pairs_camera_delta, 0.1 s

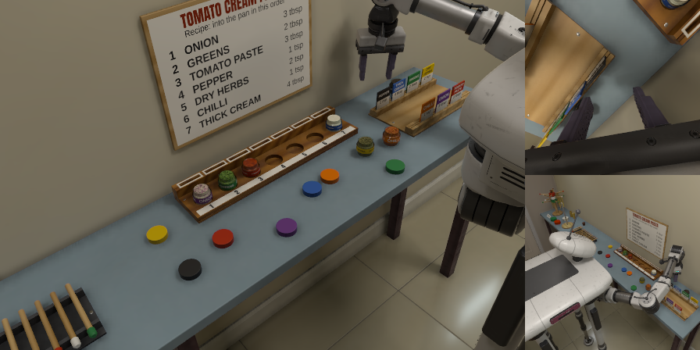R 297 -265 1165, 6 71 70, -100 5 3, 58. Base. Camera 1379, -8 -77 -63

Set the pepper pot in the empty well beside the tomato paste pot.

position x=+25 y=-14 z=+16 rotation rx=+0.5 ry=-7.3 rz=-6.3 | base forward=+0 left=+0 turn_left=+0.0
